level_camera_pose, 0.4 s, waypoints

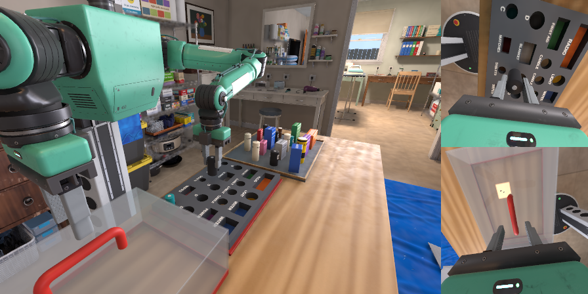R -203 199 225, 0 100 0, -85 0 53, 46. L -30 314 616, 0 100 1, 86 1 -50, 33. Camera 608, 0 39 92, 100 1 0
R449550306500600500415500553046 L492578404500600501586501450033

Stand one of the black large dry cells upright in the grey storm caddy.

L480580376500600500585500447029
